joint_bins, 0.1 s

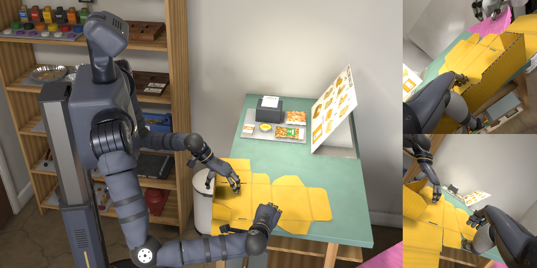R joints 11 32 -2 84 101 -66 -75, 529 -236 914, 25 53 -81, 41 70 58, 35, tips 15 22 124, 21 72 126, 4 72 125, -12 73 122, -27 74 109. L joints 7 14 -41 115 1 -73 22, 429 21 854, 4 -1 -100, -91 40 -5, 96, tips 16 8 122, 21 -106 124, 4 -106 125, -13 -106 122, -28 -103 103. Torso joints 775. Base. Camera 208 -1282 1951, 9 84 -54, 99 -12 -2

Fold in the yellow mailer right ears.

130 121 130 111 133 125 109 93 128 128 128 128 128 128 128 128 128 128 128 128 128 128 128 128 128 128 128 128 128 128 254 128 128 128 128 128 128 128 128 128 128 128 128 128 128 128 128 128 128 128
